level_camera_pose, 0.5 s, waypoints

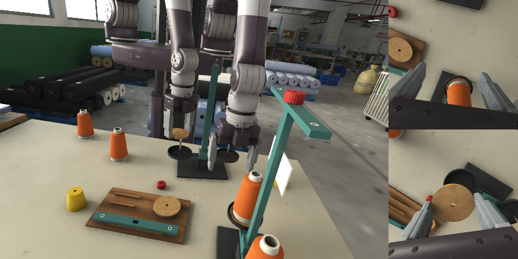R -21 304 638, -1 100 -1, 74 1 67, 73. L 128 309 472, 0 100 0, 100 0 7, 94. Base. Camera 460, 4 42 91, 99 -10 0
R495576410499600499574501567073 L532577368500600500600500507094 B500500500

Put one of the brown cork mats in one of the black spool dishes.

R497578413500600500572501570063
